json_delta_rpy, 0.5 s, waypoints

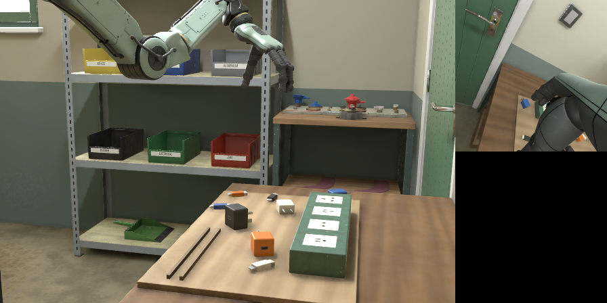R 507 504 1089, 0 1 -100, 89 -45 0, 115, tips 19 -13 148, 27 125 149, 5 126 150, -16 126 145. Base. Camera 641 -974 1201, -16 97 -20, 99 16 1

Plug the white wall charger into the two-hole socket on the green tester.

{"arm": {"position": {"x": 0.1, "y": -0.5, "z": -22.3}, "thumb": {"thumb_x": 0.0, "thumb_y": 0.1, "thumb_z": 0.0}}, "base": {"forward": -0.1, "left": 0.0, "turn_left": 0.0}}
